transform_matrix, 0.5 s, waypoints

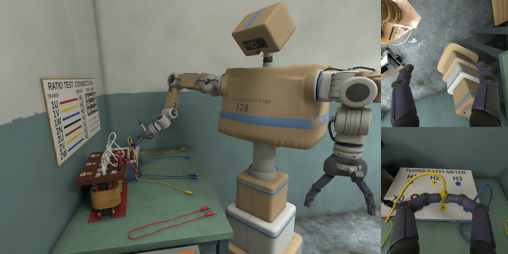R 298 -680 152, 67 -51 -55, -60 -80 0, 7, tips 0 -13 130, 0 10 130. L 251 330 182, 0 0 -100, 47 -88 0, 126, tips 0 75 146, 0 -74 147. Base. Camera 880 400 531, -69 -69 -23, -70 71 -3
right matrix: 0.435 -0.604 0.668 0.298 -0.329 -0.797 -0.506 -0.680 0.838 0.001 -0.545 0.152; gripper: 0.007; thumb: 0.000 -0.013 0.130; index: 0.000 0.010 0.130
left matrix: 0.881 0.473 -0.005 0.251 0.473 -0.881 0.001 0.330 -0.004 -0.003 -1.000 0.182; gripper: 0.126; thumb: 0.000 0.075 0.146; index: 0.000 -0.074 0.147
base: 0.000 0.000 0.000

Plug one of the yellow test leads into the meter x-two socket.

right matrix: 0.429 -0.604 0.672 0.296 -0.316 -0.797 -0.515 -0.677 0.846 0.009 -0.533 0.146; gripper: 0.000; thumb: 0.000 -0.006 0.125; index: 0.000 -0.002 0.123
left matrix: 0.883 0.469 -0.006 0.251 0.469 -0.883 0.001 0.330 -0.005 -0.004 -1.000 0.182
base: 0.000 0.000 0.001
